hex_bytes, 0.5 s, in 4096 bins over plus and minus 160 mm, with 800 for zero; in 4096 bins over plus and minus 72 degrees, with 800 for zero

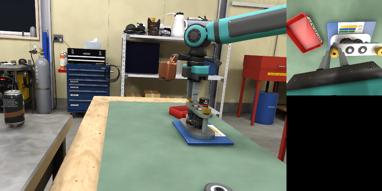R 194 170 818, 0 100 0, 31 0 -95, 25. Camera 1098, 1 21 98, 100 -5 0

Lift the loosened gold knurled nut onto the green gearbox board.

8028067FD7F1800188FFE
